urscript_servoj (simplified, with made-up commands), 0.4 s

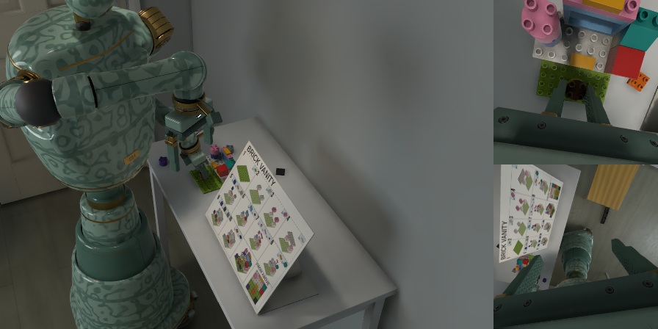R joints 126 24 -105 88 -96 109 -154, 465 -103 512, 0 0 -100, 0 -100 0, 110. L joints -36 8 -7 125 12 -94 103, 176 287 44, 15 27 -95, 88 -47 0, 30. Torso joints 417. Base. Camera 1122 -869 1302, -43 64 -63, 83 56 2
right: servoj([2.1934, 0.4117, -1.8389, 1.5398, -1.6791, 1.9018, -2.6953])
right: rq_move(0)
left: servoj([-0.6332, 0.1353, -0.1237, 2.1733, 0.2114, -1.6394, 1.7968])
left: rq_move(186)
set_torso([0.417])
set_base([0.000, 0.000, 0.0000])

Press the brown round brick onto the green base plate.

left: servoj([-0.6269, 0.1351, -0.1251, 2.1490, 0.2008, -1.6224, 1.8002])
left: rq_move(253)
set_base([0.000, 0.000, -0.0001])
